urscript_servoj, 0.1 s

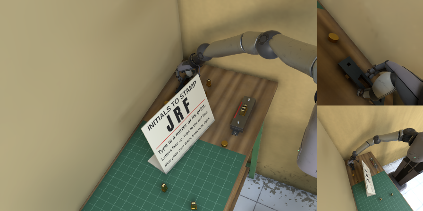R joints 77 39 57 37 -50 -22 -15, 643 -361 18, 0 0 -100, 100 -1 0, 34, tips 13 11 105, 20 54 106, 5 61 105, -8 34 55. Torso joints 831. Base. Camera 136 542 1023, 40 -54 -74, -87 -47 -13
servoj([1.3457, 0.6731, 0.9980, 0.6404, -0.8741, -0.3816, -0.2697])
rq_move(147)
set_thumb([0.013, 0.011, 0.105])
set_index([0.020, 0.054, 0.106])
set_middle([0.005, 0.061, 0.105])
set_ring([-0.008, 0.034, 0.055])
set_torso([0.831])
set_base([0.000, 0.000, 0.0000])

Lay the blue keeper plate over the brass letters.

servoj([1.3462, 0.6737, 0.9972, 0.6416, -0.8746, -0.3814, -0.2690])
rq_move(204)
set_thumb([0.014, 0.024, 0.103])
set_index([0.019, 0.047, 0.103])
set_middle([0.005, 0.055, 0.103])
set_ring([-0.008, 0.034, 0.052])
